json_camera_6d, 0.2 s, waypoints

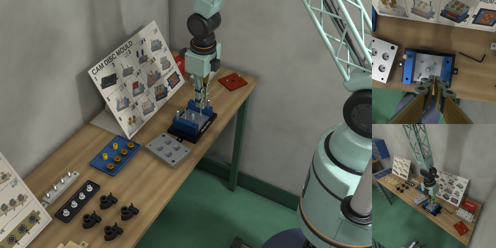R 57 -83 1581, 0 73 69, 50 -59 63, 3. Camera 1122, 1 -73 -68
{"arm": {"position": [0.057, -0.083, 1.581], "rotation": [-0.866, -0.345, 0.363, 0.501, -0.593, 0.630], "gripper": 0.003}}

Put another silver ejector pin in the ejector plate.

{"arm": {"position": [0.057, -0.076, 1.586], "rotation": [-0.865, -0.347, 0.363, 0.502, -0.584, 0.638], "gripper": 0.000}}
